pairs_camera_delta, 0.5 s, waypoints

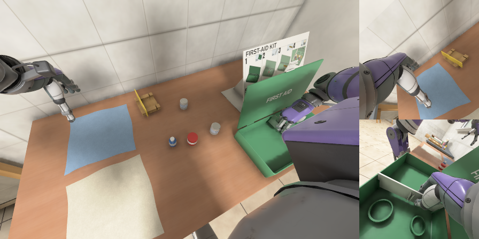R 459 44 587, 0 67 74, -92 28 -26, 0, tips 16 38 124, 24 52 126, 6 53 125, -10 43 56. L -308 -50 379, 0 57 82, 34 77 -54, 96, tips 15 12 123, 21 -106 124, 4 -106 125, -13 -107 122. Base. Head -25 55. Camera 545, 0 -57 -82

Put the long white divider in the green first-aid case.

R: position x=+0 y=+8 z=+11 rotation rx=+0.0 ry=+0.1 rz=+0.0 grip=+1 thumb thumb_x=+0 thumb_y=+15 thumb_z=-5 index index_x=-2 index_y=-8 index_z=-3 middle middle_x=-1 middle_y=-6 middle_z=-3 ring ring_x=+0 ring_y=+0 ring_z=+0 | L: position x=+0 y=+0 z=+0 | base forward=+0 left=+0 turn_left=+0.0 | head pan=+0.1 tilt=+0.0
